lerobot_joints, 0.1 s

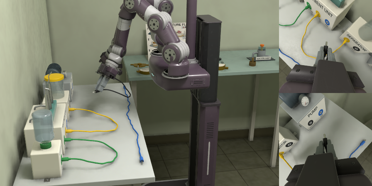R joints -5 -4 59 109 65 -27 -25, 412 -250 179, 47 -37 -80, -61 -79 1, 14. L joints -40 34 12 119 95 -37 -26, 428 50 180, 51 35 -79, 56 -83 -1, 14. Torso joints 786. Base. Camera 431 1860 843, -11 -93 -36, -99 12 -2
{"right_j1.pos": -5.2, "right_j2.pos": -4.1, "right_j3.pos": 59.1, "right_j4.pos": 108.9, "right_j5.pos": 64.7, "right_j6.pos": -26.9, "right_j7.pos": -25.5, "right_grip.pos": 15, "left_j1.pos": -40.4, "left_j2.pos": 33.5, "left_j3.pos": 12.1, "left_j4.pos": 118.5, "left_j5.pos": 95.4, "left_j6.pos": -36.8, "left_j7.pos": -26.4, "left_grip.pos": 15, "t1.pos": 785.6, "forward.pos": 0.0, "left.pos": 0.0, "turn_left.pos": 0.0}

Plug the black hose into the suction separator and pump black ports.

{"right_j1.pos": 0.2, "right_j2.pos": -5.6, "right_j3.pos": 65.2, "right_j4.pos": 102.4, "right_j5.pos": 48.7, "right_j6.pos": -22.1, "right_j7.pos": -23.5, "right_grip.pos": 0, "left_j1.pos": -42.2, "left_j2.pos": 38.5, "left_j3.pos": 8.6, "left_j4.pos": 116.1, "left_j5.pos": 89.9, "left_j6.pos": -34.9, "left_j7.pos": -27.8, "left_grip.pos": 0, "t1.pos": 786.3, "forward.pos": 0.0, "left.pos": 0.0, "turn_left.pos": 0.0}
